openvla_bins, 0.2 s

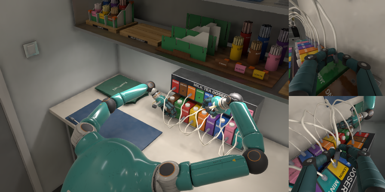R 333 64 1381, -31 18 93, -37 -93 6, 8, tips 0 -12 144, 12 12 146, -12 14 147. L 178 123 1638, 61 79 -4, -44 39 81, 5, tips 0 10 143, 12 -11 146, -12 -14 147. Base. Camera 1060, 0 -83 -55

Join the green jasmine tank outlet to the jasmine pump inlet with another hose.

128 128 128 128 128 128 0 128 128 128 128 128 128 128 128 128 133 124 135 130 127 125 0 128 128 128 128 128 127 128 128 128 128 128 128
